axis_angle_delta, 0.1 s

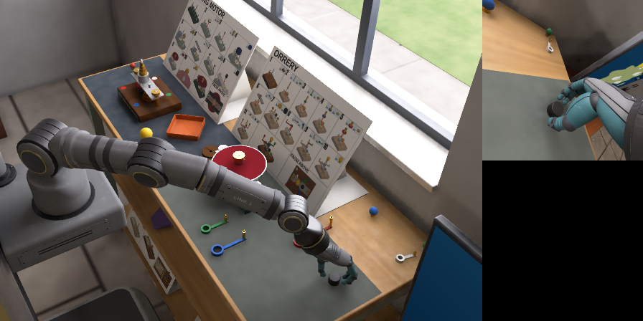R 527 -474 22, 0 1 -100, 66 -75 -1, 37, tips 12 15 105, 20 64 105, 5 64 106. Base. Camera -42 -1007 1043, 38 64 -66, 86 -52 0

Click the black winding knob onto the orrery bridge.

position: 0.0 0.0 -0.5; rotation: -0.83 -0.53 -0.17 0.1; gripper: 2.8; thumb: 0.0 0.5 0.0; index: 0.0 -0.4 0.0; middle: 0.0 -0.6 0.0
base: 0.0 0.0 0.0
